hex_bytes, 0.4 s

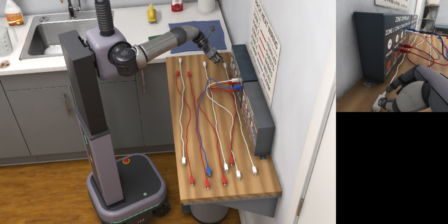R 217 1282 1784, 70 71 4, 7 0 -100, 5, tips 12 27 105, 13 52 106, 6 36 62, -8 34 56. Base. Camera 1328, -4 68 73, 100 5 0

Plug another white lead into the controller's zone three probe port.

81480F92C800800800FFC8018597FB8157A67FD800800800800800800800800800
